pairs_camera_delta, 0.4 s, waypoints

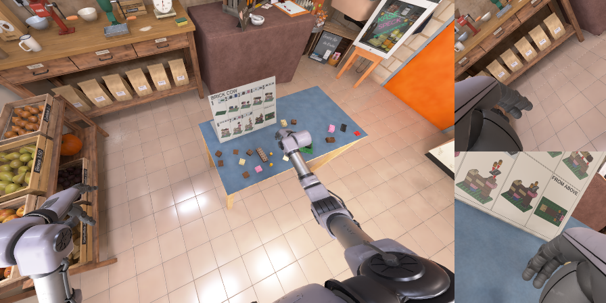R 314 -56 919, -1 47 88, -9 -88 47, 42, tips 15 18 124, 23 75 125, 5 75 125, -11 40 65, -27 38 59. L -457 180 510, 0 47 88, 39 81 -43, 96, tips 15 12 123, 26 -105 124, 5 -106 125, -16 -106 122, -40 -102 103. Base. Head -23 62. Camera 842, 0 -47 -88

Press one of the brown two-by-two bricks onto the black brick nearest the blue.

R: position x=-100 y=+22 z=-1 rotation rx=+0.1 ry=-13.0 rz=-25.2 grip=+1 thumb thumb_x=+0 thumb_y=+0 thumb_z=+0 index index_x=+0 index_y=+0 index_z=+0 middle middle_x=+0 middle_y=+0 middle_z=+0 ring ring_x=+0 ring_y=+0 ring_z=+0 little little_x=+0 little_y=+0 little_z=+0 | L: position x=+0 y=-1 z=+0 | base forward=+0 left=-1 turn_left=+0.0 | head pan=+0.2 tilt=+0.0
